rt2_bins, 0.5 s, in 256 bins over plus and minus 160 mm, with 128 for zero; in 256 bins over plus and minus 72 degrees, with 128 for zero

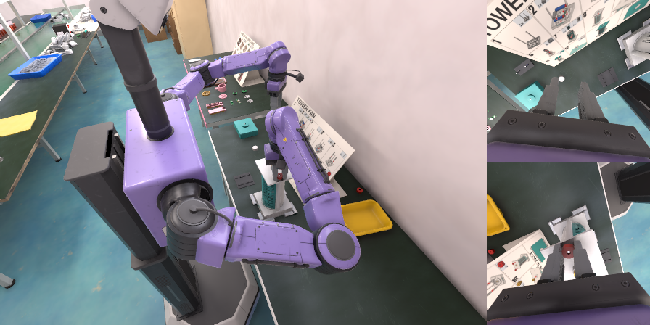R 366 -47 229, 0 0 -100, -97 26 0, 20. L 499 272 282, 0 -1 -100, -71 -71 1, 35. Base. Camera 113 -530 812, 19 70 -69, 94 -33 -7

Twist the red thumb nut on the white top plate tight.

0 128 128 128 128 127 86 255 128 128 128 128 128 128 159 128 128 128
